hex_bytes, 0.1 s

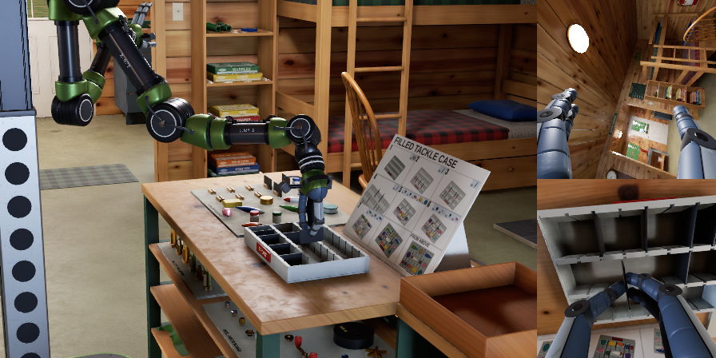R 111 636 1884, -2 100 5, -36 -5 93, 0, tips 0 -8 144, 12 6 146, -12 7 146. L -421 239 2961, 35 -29 89, 10 96 27, 126, tips 0 75 145, 12 -74 147, -12 -74 147. Base. Camera 718, 0 26 97, 100 -1 0

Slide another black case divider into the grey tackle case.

80D80781C7C481582EFFF800800800800800800800800800800800800800800800000800800800800800800800800800800800800
